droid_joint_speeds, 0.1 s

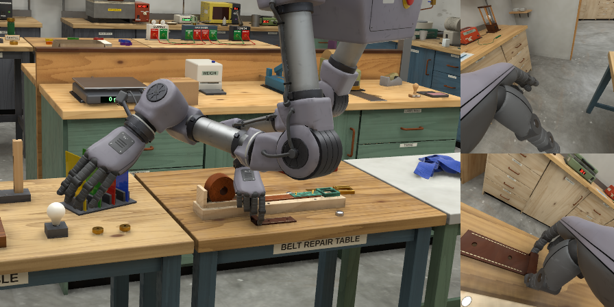R joints 15 -3 54 21 -99 -137, 333 -203 17, -5 -3 -100, -74 67 1, 21, tips 14 20 124, 22 66 126, 5 45 63, -12 43 55, -28 40 51. L joints -23 6 119 -38 -80 115, 328 412 248, 48 9 -87, 17 -98 0, 96, tips 15 12 123, 26 -105 124, 5 -106 125, -16 -106 122, -40 -102 103. Torso joints 723. Base. Camera -661 1327 682, 56 -79 -26, -80 -59 6

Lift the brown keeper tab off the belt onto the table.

[0.01, 0.00, -0.02, 0.00, 0.01, 0.00, 0.94, -0.007, -0.042, 0.018, -0.001, 0.034, 0.011, 0.000, 0.000, 0.000, 0.000, 0.000, 0.000, 0.000, 0.000, 0.000, 0.00, 0.00, 0.00, 0.00, 0.00, 0.00, 0.00, 0.000, 0.000, 0.000, 0.000, 0.000, 0.000, 0.000, 0.000, 0.000, 0.000, 0.000, 0.000, 0.000, 0.000, 0.000, 0.000, 0.000, 0.000, 0.00]
